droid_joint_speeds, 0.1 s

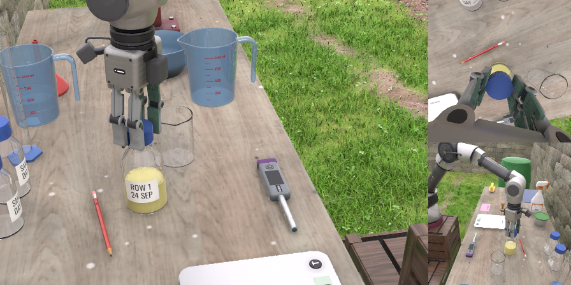R joints 106 33 80 -1 64 -164, 9 -676 148, -3 -5 -100, -85 53 0, 44. Camera 825 -664 608, -85 11 -52, 15 99 -3

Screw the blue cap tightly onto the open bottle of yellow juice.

[0.02, 0.14, -0.18, 0.04, 0.21, -0.03, 0.77]
